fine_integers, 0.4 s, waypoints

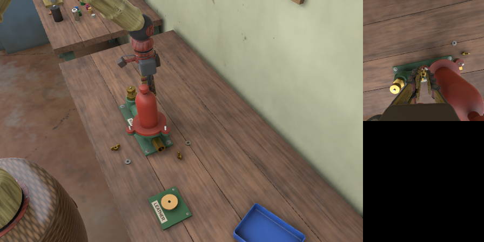R 639 81 152, 1 0 -100, -49 -87 0, 14. Camera 99 -603 902, 49 48 -72, 67 -74 -3
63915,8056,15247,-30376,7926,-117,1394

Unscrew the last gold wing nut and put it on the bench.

70348,8268,12953,-30746,6457,-28,748
